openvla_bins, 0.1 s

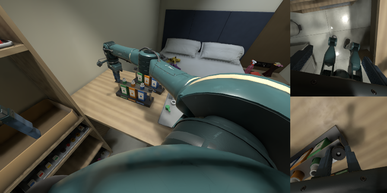R -200 -128 696, -1 72 70, -68 -51 52, 29. L -295 113 190, 0 71 71, 71 -50 50, 110. Base. Head -45 45. Camera 545, 0 -71 -71

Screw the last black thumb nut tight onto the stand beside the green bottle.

128 128 128 129 156 156 43 128 128 128 128 128 128 255 128 128 128 128 128
